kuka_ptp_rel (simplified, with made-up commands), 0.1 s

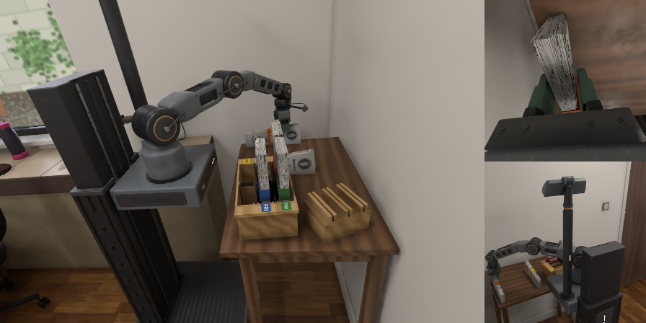R joints -51 75 40 -2 63 -129, 465 493 82, 5 0 -100, 2 -100 0, 35. Torso joints 569. Base. Camera 437 -743 606, -15 86 -49, 99 10 -12

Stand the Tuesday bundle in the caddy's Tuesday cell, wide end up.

PTP_REL {A1 0.00, A2 0.03, A3 -0.05, A4 0.00, A5 0.03, A6 0.00}
GRIP(34.4)
